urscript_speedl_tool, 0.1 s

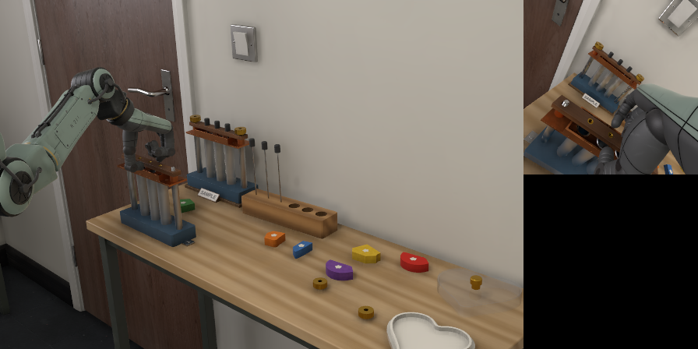R -284 588 1606, 3 100 5, 72 -6 69, 22, tips 22 26 129, 23 82 130, 8 52 86, -13 50 76. Base. Camera 749, -2 36 93, 100 5 0

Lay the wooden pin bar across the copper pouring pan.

speedl(in_tool([0.001, 0.004, -0.074, 0.00, 0.00, 0.00]), a=5)
rq_move(211)
set_thumb([0.001, 0.036, -0.007])
set_index([0.000, -0.023, -0.006])
set_middle([0.004, 0.003, -0.013])
set_ring([0.000, 0.000, 0.000])
set_base([0.000, 0.000, 0.00])
